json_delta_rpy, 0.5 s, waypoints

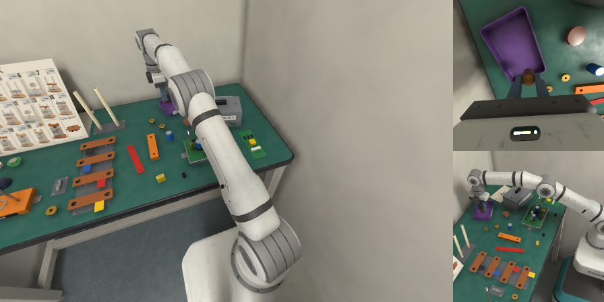R 764 145 85, 0 0 -100, -100 0 0, 26. Camera -3 124 555, 60 -22 -77, -34 -94 0

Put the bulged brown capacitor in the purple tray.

{"arm": {"position": {"x": 7.1, "y": -10.3, "z": -16.4}, "rotation": {"roll": -0.1, "pitch": -0.5, "yaw": 0.0}, "grip": 0.00}}
